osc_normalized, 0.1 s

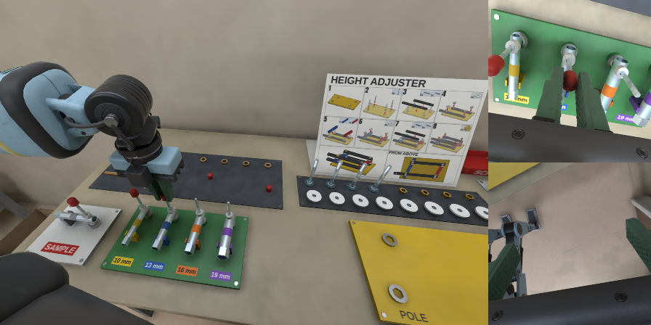R 321 -501 1098, 0 0 -100, 0 -100 0, 110. L 405 274 911, 0 0 -100, 19 -98 0, 14. Base. Head 18 43. Camera 214 25 1245, 70 23 -68, 31 -95 0

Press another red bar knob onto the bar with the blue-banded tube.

[0.000, 0.000, 0.000, 0.000, 0.000, 0.000, -1.00, 0.000, 0.000, 0.000, 0.000, 0.000, 0.000, 0.99, 0.000, 0.000, 0.000, 0.000, 0.000]
